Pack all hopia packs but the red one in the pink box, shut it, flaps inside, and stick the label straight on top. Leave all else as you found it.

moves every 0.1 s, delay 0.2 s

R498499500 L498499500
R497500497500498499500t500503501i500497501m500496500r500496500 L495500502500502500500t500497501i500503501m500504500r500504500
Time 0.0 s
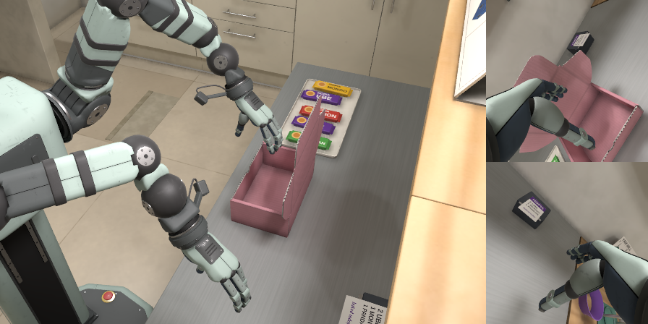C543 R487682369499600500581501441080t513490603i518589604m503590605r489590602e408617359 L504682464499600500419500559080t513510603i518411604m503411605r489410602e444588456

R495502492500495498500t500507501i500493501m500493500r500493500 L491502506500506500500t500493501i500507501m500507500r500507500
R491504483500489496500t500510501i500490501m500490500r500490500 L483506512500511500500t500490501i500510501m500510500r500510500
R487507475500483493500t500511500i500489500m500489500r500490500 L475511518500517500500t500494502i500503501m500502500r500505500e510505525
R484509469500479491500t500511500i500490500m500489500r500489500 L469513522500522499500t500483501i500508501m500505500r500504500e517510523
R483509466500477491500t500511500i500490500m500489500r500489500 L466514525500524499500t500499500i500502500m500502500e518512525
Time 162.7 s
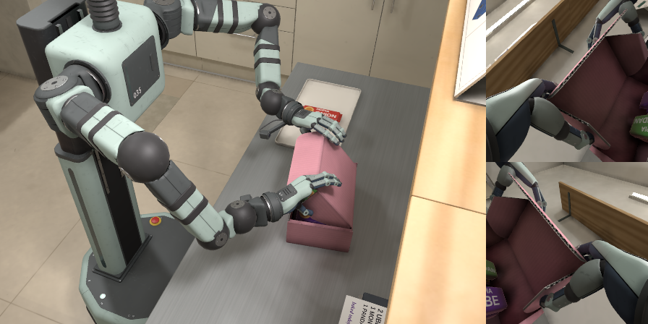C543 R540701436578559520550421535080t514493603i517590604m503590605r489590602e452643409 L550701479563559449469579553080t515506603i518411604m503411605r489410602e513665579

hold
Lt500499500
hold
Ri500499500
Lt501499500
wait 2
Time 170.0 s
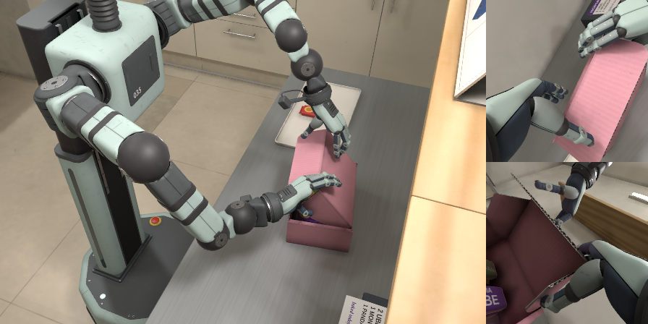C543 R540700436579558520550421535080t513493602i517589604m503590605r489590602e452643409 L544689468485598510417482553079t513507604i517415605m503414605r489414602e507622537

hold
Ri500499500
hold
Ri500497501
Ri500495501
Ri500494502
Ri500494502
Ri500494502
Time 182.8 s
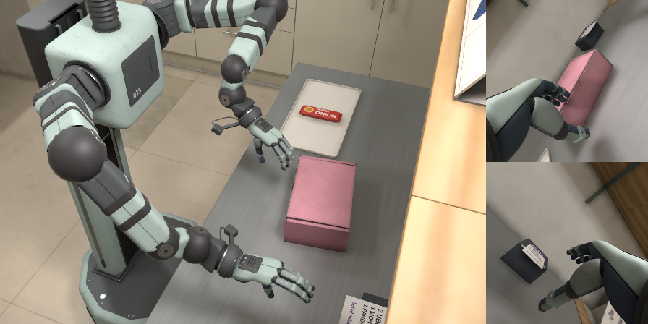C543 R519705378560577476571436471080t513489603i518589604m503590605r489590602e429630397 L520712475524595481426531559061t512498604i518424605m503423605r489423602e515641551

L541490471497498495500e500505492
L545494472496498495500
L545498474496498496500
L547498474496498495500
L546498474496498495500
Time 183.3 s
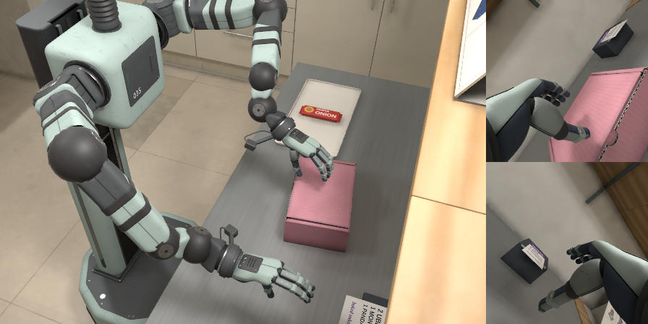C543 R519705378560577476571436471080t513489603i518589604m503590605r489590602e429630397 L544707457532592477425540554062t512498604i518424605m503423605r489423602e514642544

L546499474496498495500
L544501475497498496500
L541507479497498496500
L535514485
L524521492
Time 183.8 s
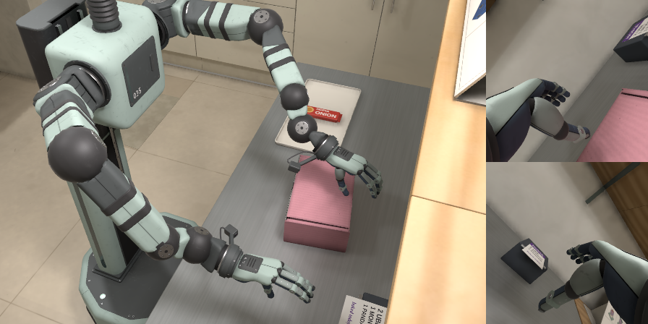C543 R519705378560577476571436471080t513489603i518589604m503590605r489590602e429630397 L568706443540588474427548549062t512498604i518424605m503423605r489423602e511646532

L513525498
L503522502
L499515502
L499507502
L498503502
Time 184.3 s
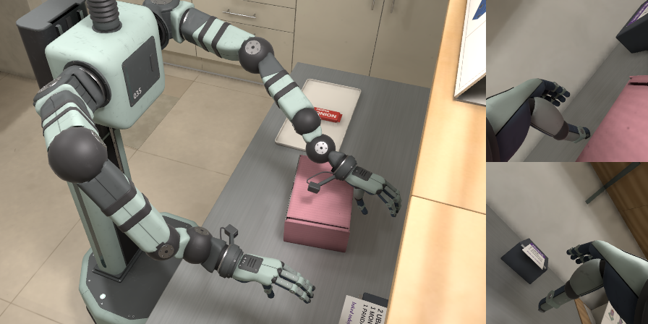C543 R519705378560577476571436471080t513489603i518589604m503590605r489590602e429630397 L577718439541587473427549548062t512498604i518424605m503423605r489423602e505660521

hold
hold
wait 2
L499498503
hold
hold
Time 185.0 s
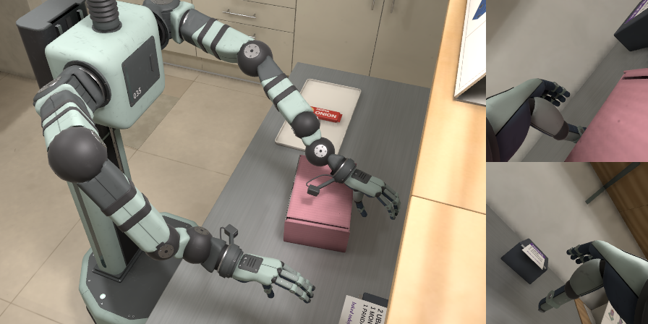C543 R519705378560577476571436471080t513489603i518589604m503590605r489590602e429630397 L577719439541587473427549548062t512498604i518424605m503423605r489423602e504661520

L498499502
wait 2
L496499503
L492498504
L488498505e506498510
L483499506500501500500e508498513
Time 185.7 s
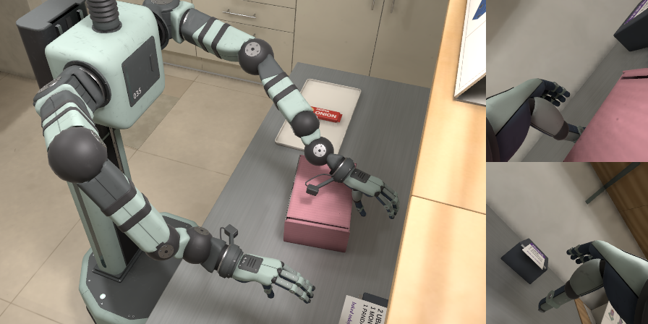C543 R519705378560577476571436471080t513489603i518589604m503590605r489590602e429630397 L576719439541587473427549548062t512498604i518424605m503423605r489423602e505661521

L479500507500502500500e507493512
L476499508500503500500
L473499509500503500500
L472500509500503500500
L473500509500503500500
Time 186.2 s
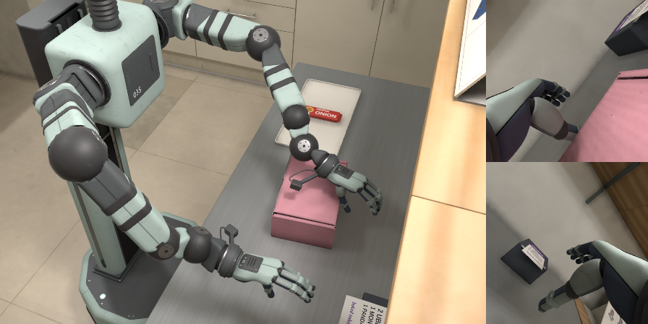C543 R519705378560577476571436471080t513489603i518589604m503590605r489590602e429629397 L566719442540587472429549550061t512497604i518424605m503423605r489423602e510656529

L474499509500503500500
L474499508500503500500t500502500
L473499508500503500500
L475499508499503500500e504499508
L479499507
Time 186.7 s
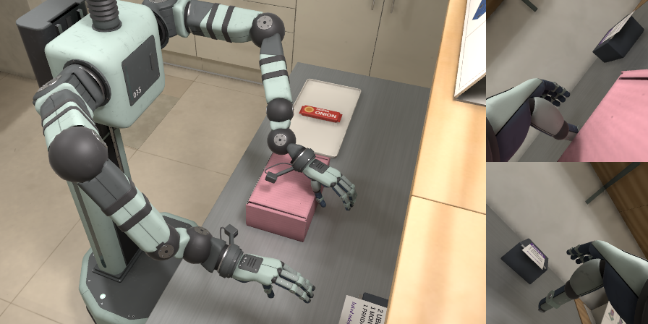C543 R519705378560577476571436471080t513489603i518589604m503590605r489590602e429630397 L551719447539587470432549554061t512498604i518424605m503423605r489423602e513651536

L484499506500501500500
L491498503t501501500
L498495501500501500500
L503489500
L504476501t500499500
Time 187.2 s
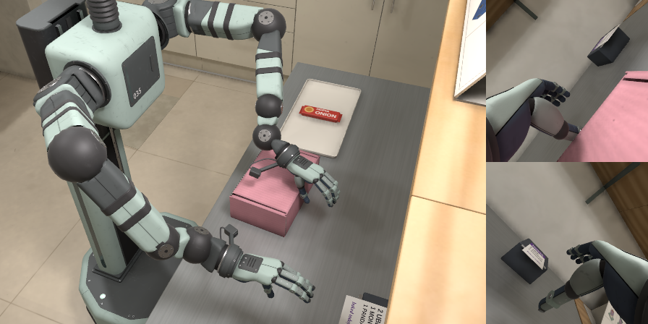C543 R519705378560577476571436471080t513489603i518589604m503590605r489590602e429630397 L543718449538587468433549556062t513499605i518424605m503423605r489423602e514649539

L503465505500501500500
L498467521501503500500
L494475538501505500500e504480542
L493485551501507501500e502484556
L493491557501509501500e498489561
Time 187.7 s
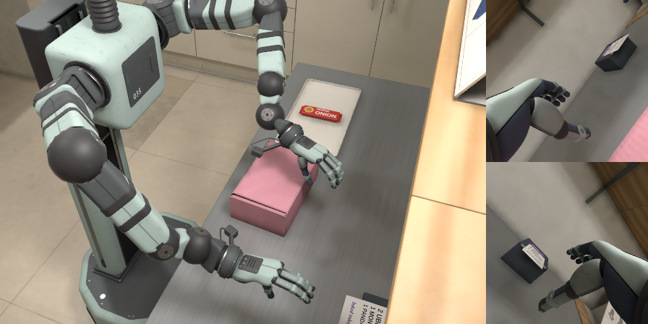C543 R519705378560577476571436471080t513489603i518589604m503590605r489590602e429630397 L543704454537587467436549559062t513498605i518424605m503423605r489423602e514641546

L492494559502509501500e492493565
L492494559502509501500
L492494560501509501500
L492494560502508501500
L492494560502508501500
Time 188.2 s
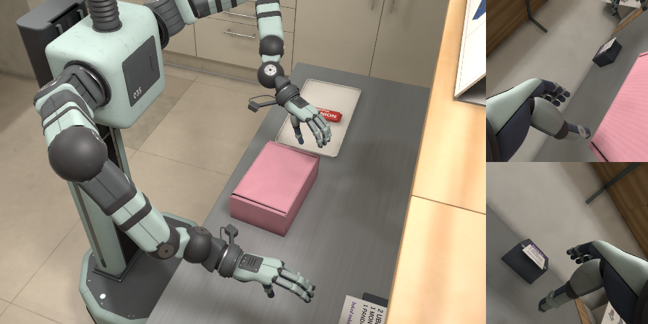C543 R519705378560577476571436471080t513489603i518589604m503590605r489590602e429630397 L539700485529589464445546569062t513498605i518424605m503423605r489423602e512635580

L492494559502509501500
L492494560502509501500
L492495558502508502500
L493496547502507502500
L495497533502505501500
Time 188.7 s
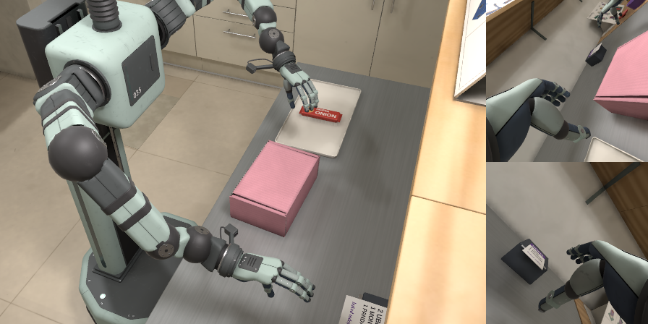C543 R519704378560577476571436471080t513489603i518589604m503590605r489590602e429630397 L535696517522590462456544579062t513498605i518424605m503423605r489423602e491642616

L499499517501502501500
L500500505
hold
hold
hold
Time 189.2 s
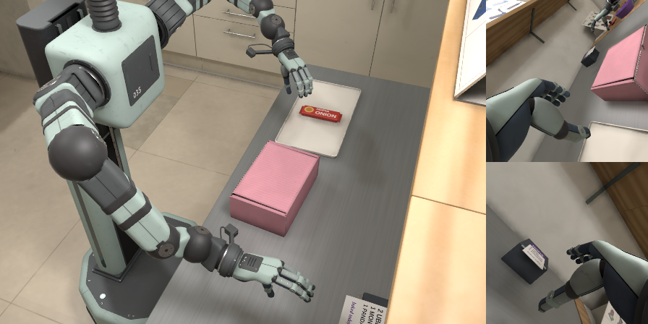C543 R519705378559577476571436471080t513489603i518589604m503590605r489590602e429630397 L533696529518591462461542582062t513498605i518424605m503423605r489423602e477654626

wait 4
Rm500499500 L499499500
Ri498500500m500487500r500494501
Ri497500500m500460488r500470497
Ri496500500m501453471r501447476
Ri496500500m502464460r502453456
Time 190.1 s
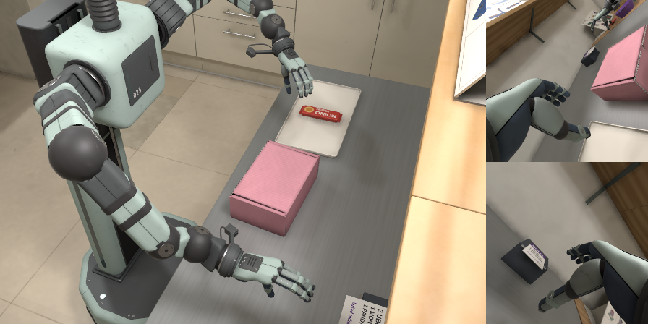C543 R519704378560577476571436471080t513489603i517589604m503582605r489586603e429630397 L533695529518591462461542582062t513498605i518424605m503423605r489423602e477654626

Rm502484469r501474460
Ri499500500
Rm500499495r501499493
Rr501501496
R501501501t500503501i500496501r500501497
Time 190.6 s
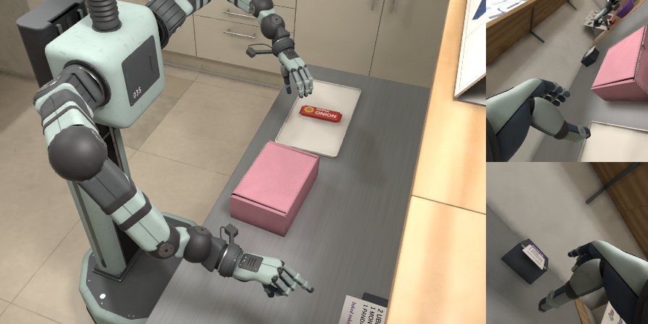C543 R519704378560577476571436471060t513489603i513588604m505537564r491533560e429630397 L533695529518591462461542582062t513498605i518424605m503423605r489423602e477654626

R505504501t500507501i500492501
R510508501t500510501i500490501
R515511502t500511500i500490500
R518513502t500511500i500490500
R519514502t500511500i500489500
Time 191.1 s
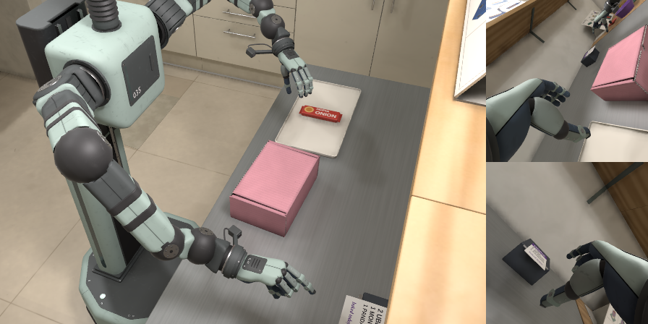C543 R522707379560577476571436471048t513497605i513579605m505537563r491534556e434633398 L533695529518591462461542582062t513498605i518424605m503423605r489423602e478654626

R518514501t500511500i500489500
R518513501500499500500t500512500i500489500
R517512501t500510500i500495500
R517512501i500495500
R517509499t500504499i500492499m500500499r500500499
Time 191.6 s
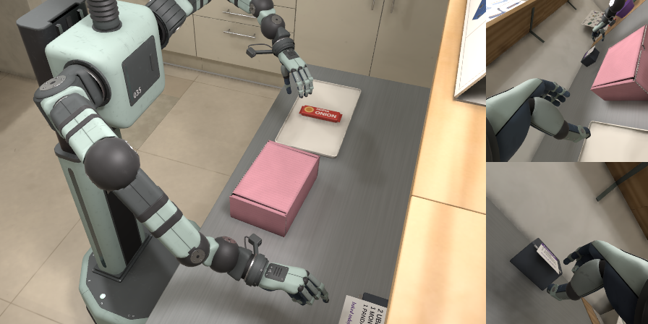C543 R532715379560577476571436471026t513512604i513564605m505537563r491534556e441640401 L533696529518591462461542582062t513498605i518424605m503423605r489423602e477654626

R518505496t500498500i500499500
R516502494t500501500i499500500
R515501494t501509498i501492498m500500499r500500499
R513500494t500501500i499500500m500500501r500500501
R511500495i500502500m500500501r500500501
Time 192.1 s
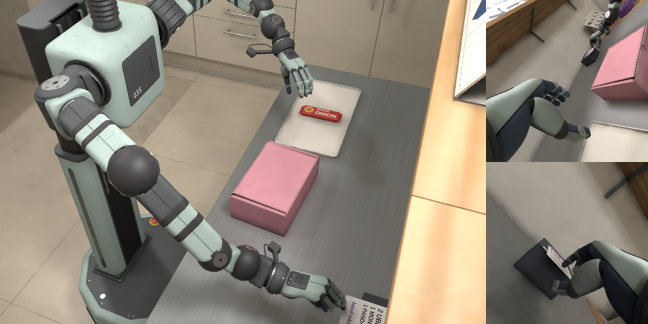C543 R543719377560577476571436471017t513518604i513559605m505537562r491534555e449649406 L533696529518591462461542582062t513498605i518424605m503423605r489423602e477654626

R508499496
R505499498
R503499499
hold
hold
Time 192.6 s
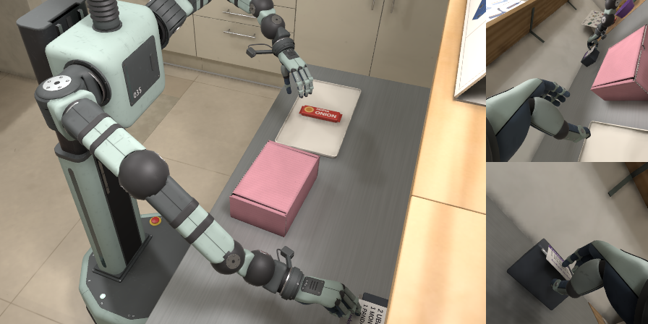C543 R549720375560577476571436471016t513519604i513560605m505537563r491534556e451653407 L533695529518591462461542582062t513498605i518424605m503423605r489423602e477654626

hold
hold
hold
R497498499
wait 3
R499499500t500503500i500499500
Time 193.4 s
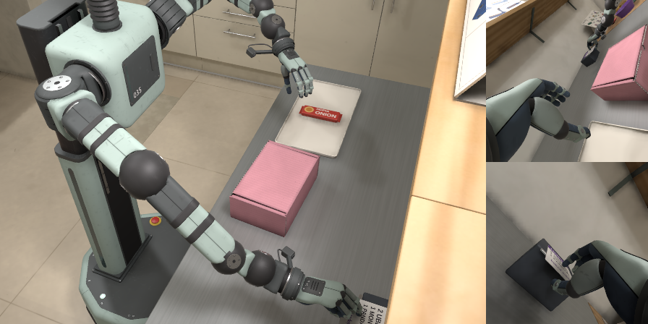C543 R549719375560577476571436471017t513519604i513560605m505537563r491534556e451653407 L533695529518591462461542582062t513498605i518424605m503423605r489423602e477654626

R499498500t500505500i500497500
R499497500
Rt500504500i500497500
Rt500503500i500497500
R499498500t500503500i500497500
R499497500t500503500i500497500
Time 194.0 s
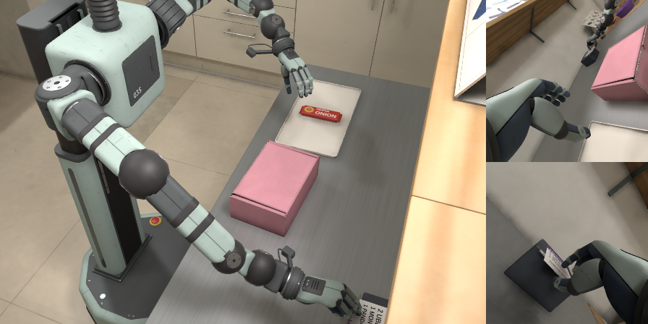C543 R549719375560577476571436471010t513524604i513557605m505537563r491534556e451652407 L533695529518591462461542582062t513498605i518424605m503423605r489423602e477654626

R499496500t500503500i500497500
R499495499t500503500i500496500
R500495499t500503500
R501495500t500503500i500496500
R501494500t500503500i500496500
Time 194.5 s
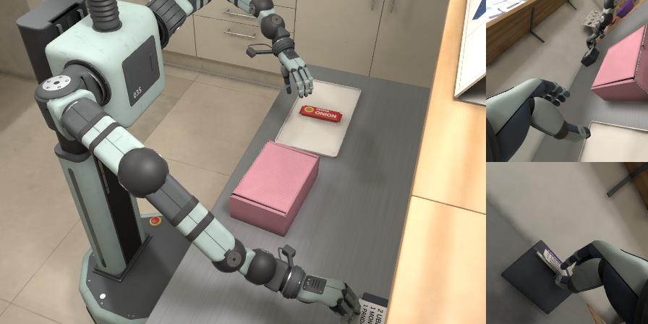C543 R549717374560577476571436471003t513528604i513552605m505537563r491534556e451651407 L533695529518591462461542582062t513498605i518424605m503423605r489423602e477654626

R500494499t499503500i500496500
R499496499t499504500i500496500
R499496500t500504500i501496500
R500495500t500504500i500496500
R500492500t500502500
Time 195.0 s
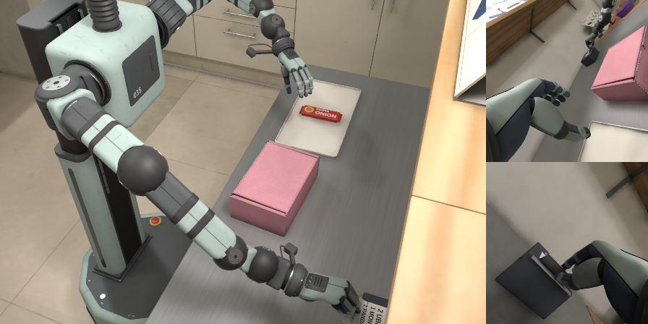C543 R550715374560577476571436471000t512533604i514547605m505537563r491534556e451650407 L533695529518591462461542582062t513498605i518424605m503423605r489423602e477654626

R501488500t501505498i501495498m500500499r500500499
R501481499t501509496i502490496m500500497r500500497
R501474499t501512495i502488495
R499465500i502489495m500500497e492477497
R496460502i502489495m500500497r500500498e489473496
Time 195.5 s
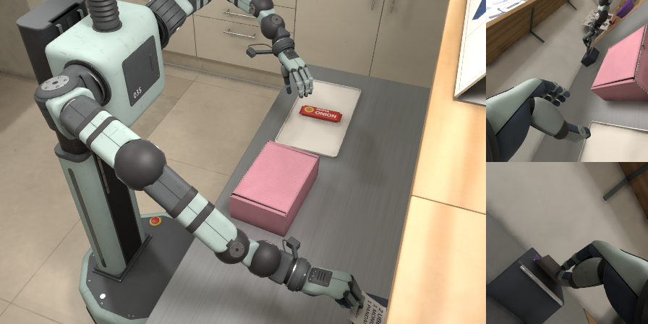C543 R551708374560577476571436471000t513535604i514544605m505537561r491534554e450646407 L533696529518591462461542582062t513498605i518424605m503423605r489423602e477654626

R494466502t502511496r500500498e490477497
R495476501m500500497r500500498
R497488500r500500498
R499496500
Rm500500498r500501498
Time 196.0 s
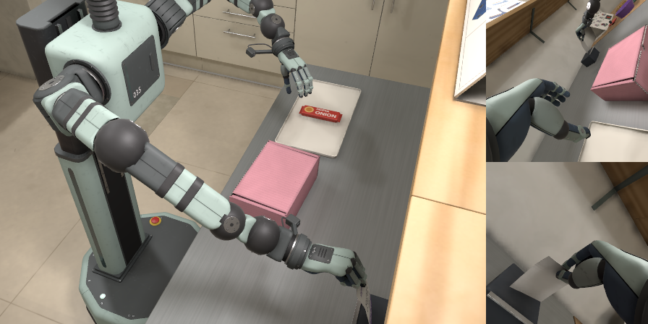C543 R550691374560577476571436471000t512536604i514544605m505537556r491534551e445633406 L533695529518591462461542582062t513498605i518424605m503423605r489423602e477654626

hold
R497499501t502510496i501490496m500500498r500501498
R493498506t502508497i501492497m500501498r500501498
R488497513500501500500t502507497i501493497
R480496525500502500500t502506498i501493498r500501499
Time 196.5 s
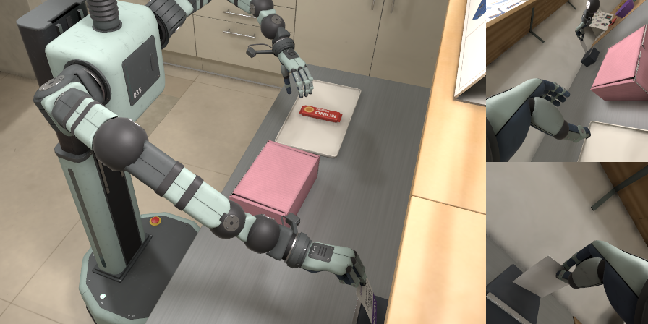C543 R549692375560577476571436471000t512536604i514544605m505537554r491535548e445632406 L533696529518591462461542582062t513498605i518424605m503423605r489423602e477654626

R472495534500503500500i501494498
R467494539500503500500t502506498
R467494540500503500500i501495498
R468494540500503500500t502506498m500499501r500500501
R470495537500503500500e488491498
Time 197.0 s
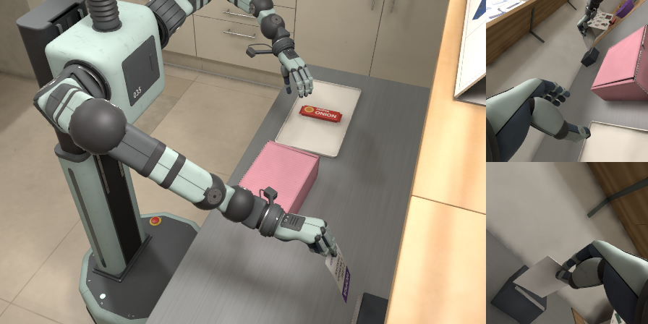C543 R536689392559576473570436468000t512535604i514544605m505538553r491536547e437622405 L533695529518591462461542582062t513498605i518424605m503423605r489423602e477654626

R477496527
R485497517500501500500t501505498
R493498508
Rm500500501
hold
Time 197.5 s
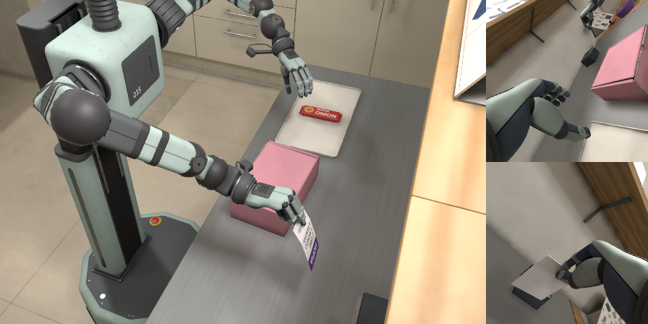C543 R524687407558576471568435466000t513535604i514544605m505537554r491536548e432617405 L533695529518591462461542582062t513498605i518424605m503423605r489423602e478654626

hold
R498500500
hold
B498502500
B493510500
